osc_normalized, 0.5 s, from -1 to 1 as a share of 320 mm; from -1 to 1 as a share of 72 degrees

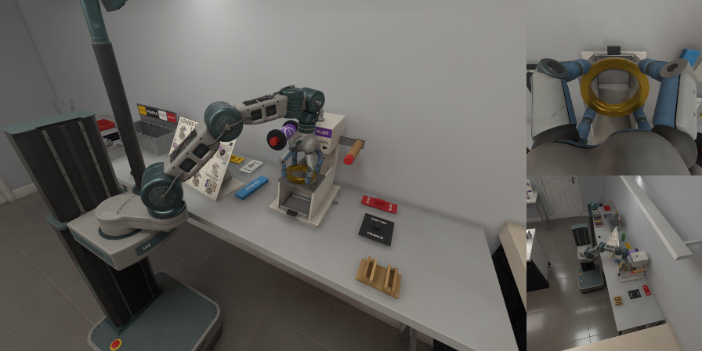R 505 445 207, -1 -1 -100, -70 72 0, 110, tips 0 -63 157, 64 0 157, 0 66 157, -65 0 157. Base. Camera 757 -292 647, -42 75 -52, 87 50 2

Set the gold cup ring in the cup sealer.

[0.003, 0.041, -0.002, 0.000, 0.000, 0.000, -0.18, 0.000, 0.000, 0.000, -0.001, 0.003, 0.000, 0.000, 0.000, 0.000, -0.001, 0.003, 0.003, 0.000, 0.000, 0.000]
